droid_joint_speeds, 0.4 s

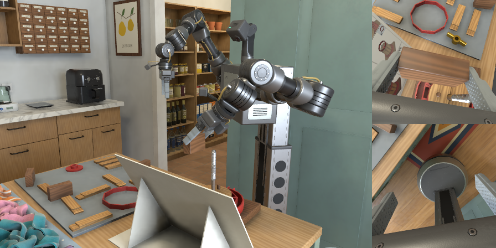R joints 149 -6 -133 99 -30 51 -160, 454 -11 354, 0 0 -100, 0 -100 0, 110. L joints 96 93 -74 91 -78 29 50, 432 583 290, 52 -47 -72, -72 -69 -6, 87. Torso joints 738. Base. Camera 645 1545 563, -18 -96 -22, -98 19 0

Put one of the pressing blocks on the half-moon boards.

[0.00, 0.00, 0.00, 0.00, 0.00, 0.00, 0.00, 0.00, -0.38, 0.47, -0.01, 0.20, 0.32, 0.39, -0.16, 0.29, 0.001, 0.000, 0.000, 0.000]
